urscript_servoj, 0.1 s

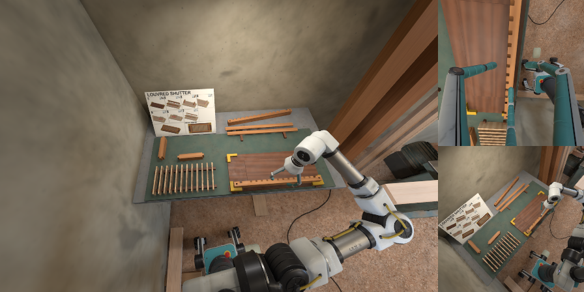R joints 140 88 -110 116 -80 107 63, 397 -395 130, 0 0 -100, -83 56 0, 75, tips 0 -44 200, 38 22 199, -38 22 200. Torso joints 211. Base. Camera 202 -25 915, 49 -10 -86, -21 -98 -1
servoj([2.4418, 1.5320, -1.9183, 2.0224, -1.3993, 1.8661, 1.1035])
rq_move(145)
set_thumb([0.000, -0.044, 0.200])
set_index([0.038, 0.022, 0.199])
set_middle([-0.038, 0.022, 0.200])
set_torso([0.211])
set_base([0.000, 0.000, 0.0000])

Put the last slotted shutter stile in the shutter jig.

servoj([2.4388, 1.5293, -1.9210, 2.0164, -1.4007, 1.8629, 1.0981])
set_index([0.039, 0.023, 0.199])
set_base([0.006, -0.004, 0.0287])
